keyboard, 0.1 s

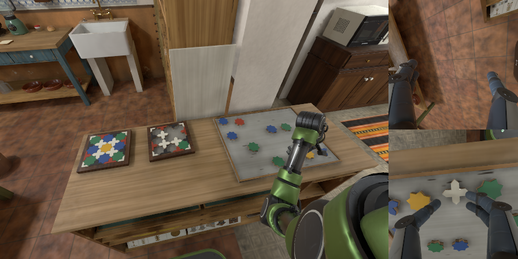R 485 640 437, -1 100 0, -98 -1 -20, 46, tips 0 -32 145, 12 31 147, -12 31 146. L -509 849 -51, -44 90 4, 89 44 -9, 126, tips 0 75 145, 12 -74 147, -12 -74 146. Base. Head -12 47. Camera 1499, 0 73 68, 100 0 0

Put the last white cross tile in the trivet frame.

R> a1 f3 s2 x1
